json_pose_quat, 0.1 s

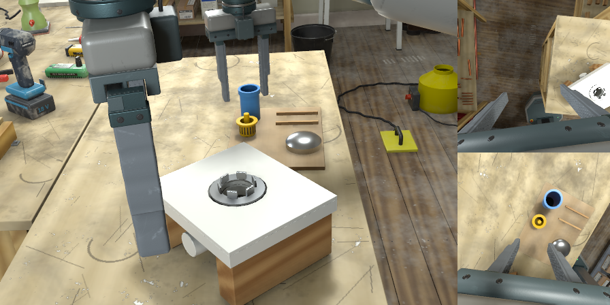R 504 -570 133, 0 1 -100, -100 -3 0, 67. L 709 52 331, 0 0 -100, 0 -100 0, 128. Base. Camera 695 496 613, -12 -86 -50, -98 18 -8
{"right": {"position": [0.504, -0.570, 0.133], "rotation": [0.003, -0.717, 0.697, 0.002], "gripper": 0.067}, "left": {"position": [0.709, 0.052, 0.331], "rotation": [0.001, -1.000, -0.001, 0.001], "gripper": 0.128}, "base": [0.000, 0.000, 0.000]}

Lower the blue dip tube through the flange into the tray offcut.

{"right": {"position": [0.487, -0.635, 0.127], "rotation": [-0.001, -0.717, 0.698, 0.000]}}
